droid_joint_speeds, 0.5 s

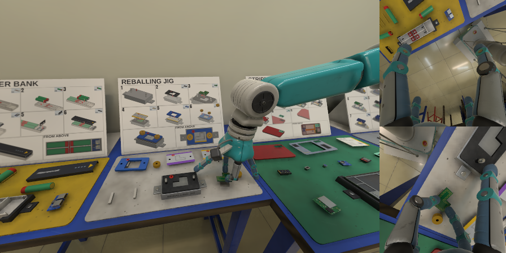R joints 45 64 -69 124 62 -72 100, 338 -253 40, 5 10 -99, 87 -50 0, 17, tips 0 -15 123, 85 0 117, 0 15 123, -81 0 119. L joints 76 71 -60 116 -81 95 -28, 404 273 270, 0 0 -100, 0 -100 0, 126, tips 0 73 123, 73 0 123, 0 -73 123, -73 0 123. Torso joints 493. Base. Camera 158 -42 314, 79 -41 -45, -46 -89 0

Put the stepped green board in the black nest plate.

[0.31, -0.40, 0.00, -0.17, 0.13, -0.23, 0.02, 0.99, 0.000, 0.000, 0.000, 0.000, 0.000, 0.000, 0.000, 0.000, 0.000, 0.002, 0.000, 0.000, 0.00, 0.00, 0.00, 0.00, 0.00, 0.00, 0.00, 0.00, 0.000, 0.000, 0.000, 0.000, 0.000, 0.000, 0.000, 0.000, 0.000, 0.000, 0.000, 0.000, -0.001, 0.000, 0.000, 0.000]
